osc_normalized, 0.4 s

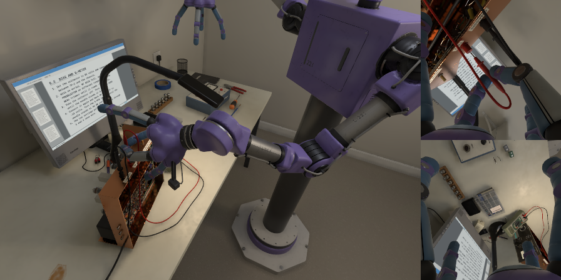R 406 -461 1222, 0 0 -100, 44 90 0, 195, tips 0 -110 179, 109 0 179, 0 109 179, -109 0 179. L 801 61 1095, 73 -56 -40, 61 79 0, 3, tips 0 11 178, 119 0 176, 0 -12 178, -117 0 176. Camera 806 575 1526, -34 -69 -64, -92 39 7

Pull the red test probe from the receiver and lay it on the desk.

[0.000, 0.000, 0.000, 0.000, 0.000, 0.000, -1.00, 0.000, 0.000, 0.000, 0.000, 0.000, 0.000, 0.000, 0.000, 0.000, 0.000, 0.000, 0.000, 0.001, -0.001, 0.013, 0.000, 0.000, 0.000, 1.00, 0.000, 0.000, 0.000, 0.000, 0.000, 0.000, 0.000, 0.000, 0.000, 0.000, 0.000, 0.000]
